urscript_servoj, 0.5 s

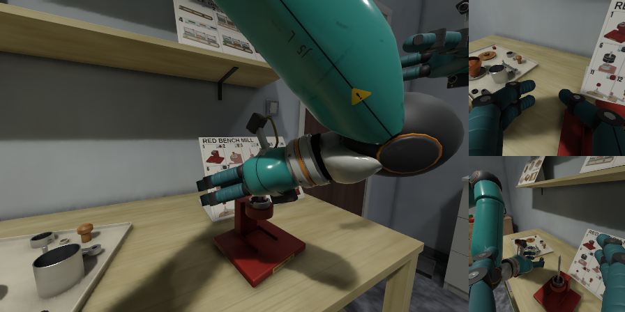R joints 48 45 9 90 121 -83 42, 489 -193 384, 11 99 -7, 99 -10 5, 126, tips 0 -75 146, 12 74 147, -12 74 147. L joints 126 6 -119 88 -91 102 62, 469 63 180, 50 77 -40, 83 -56 -4, 31, tips 0 25 146, 12 -23 147, -12 -23 147. Torso joints 480. Base. Camera 200 9 275, 99 9 -14, 9 -100 0
servoj([0.8379, 0.7867, 0.1563, 1.5792, 2.1171, -1.4408, 0.7318]) # right
rq_move(0) # right
set_thumb([0.000, -0.075, 0.146]) # right
set_index([0.012, 0.074, 0.147]) # right
set_middle([-0.012, 0.074, 0.147]) # right
servoj([2.1946, 0.1002, -2.0760, 1.5301, -1.5866, 1.7781, 1.0773]) # left
rq_move(193) # left
set_thumb([0.000, 0.025, 0.146]) # left
set_index([0.012, -0.023, 0.147]) # left
set_middle([-0.012, -0.023, 0.147]) # left
set_torso([0.480])
set_base([0.000, 0.000, 0.0000])

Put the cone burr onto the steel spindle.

servoj([0.8374, 0.7860, 0.1550, 1.5782, 2.1166, -1.4411, 0.7309]) # right
servoj([2.0825, 0.5182, -2.0640, 1.8460, -1.4858, 1.6250, 1.2096]) # left
rq_move(192) # left
